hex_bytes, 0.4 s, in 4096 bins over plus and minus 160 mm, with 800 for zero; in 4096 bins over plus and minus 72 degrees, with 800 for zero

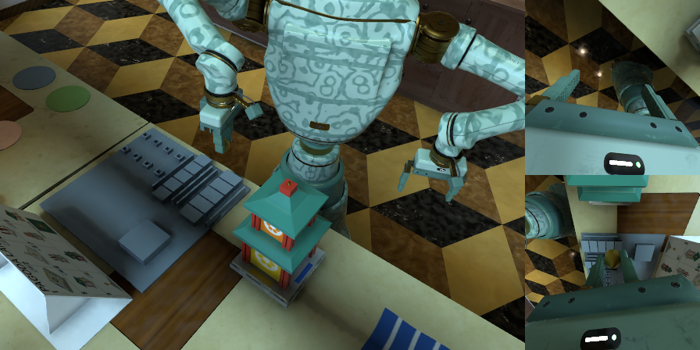R -58 651 682, 1 100 0, -40 0 -92, 27. L 450 791 675, 0 100 1, -97 -1 23, 110. Base. Camera 1009, 3 74 67, 100 -5 0

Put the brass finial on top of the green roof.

B8B89575B7FB7FC8D7FFF800800800800800800000800800800
